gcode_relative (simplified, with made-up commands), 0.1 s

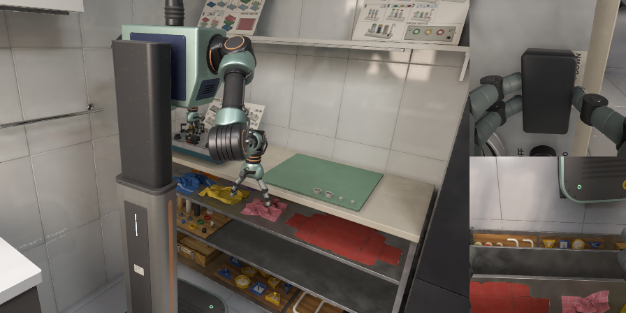R 153 -276 867, 0 0 -100, 0 100 0, 126, tips 0 -75 146, 12 74 147, -12 74 147. L 596 321 896, 0 0 -100, -100 10 0, 38, tips 0 27 145, 12 -28 146, -12 -27 146. Base. Camera -880 -756 1446, 83 45 -34, 49 -87 5

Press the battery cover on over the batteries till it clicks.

T2 G91 G1 X-0.5 Y-0.6 Z-2.5 A0.0 B0.0 C0.0 S23.2
